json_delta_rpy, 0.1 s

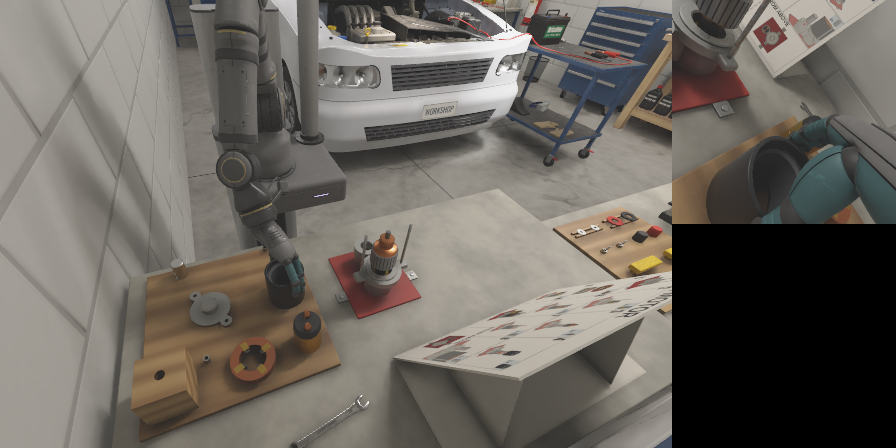R 407 -43 894, 0 0 -100, 96 30 0, 81, tips 13 -10 103, 18 87 105, 3 88 106. Base. Camera 799 -112 1379, -68 30 -67, 37 93 4

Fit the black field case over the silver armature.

{"arm": {"grip": 0.86, "thumb": {"thumb_x": 0.0, "thumb_y": 1.5, "thumb_z": -0.3}, "index": {"index_x": 0.0, "index_y": -1.5, "index_z": 0.0}, "middle": {"middle_x": 0.0, "middle_y": -1.0, "middle_z": 0.0}}}
